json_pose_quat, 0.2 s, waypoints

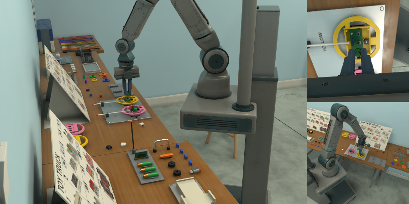R 456 21 67, 1 0 -100, -86 -51 -1, 11. Base. Camera -94 1601 674, 24 -90 -37, -97 -25 -3
{"arm": {"position": [0.456, 0.021, 0.067], "rotation": [0.003, -0.869, 0.495, -0.003], "gripper": 0.011}, "base": [0.000, 0.000, 0.000]}

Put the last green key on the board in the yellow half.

{"arm": {"position": [0.450, 0.026, 0.062], "rotation": [0.003, -0.869, 0.495, 0.000], "gripper": 0.007}}
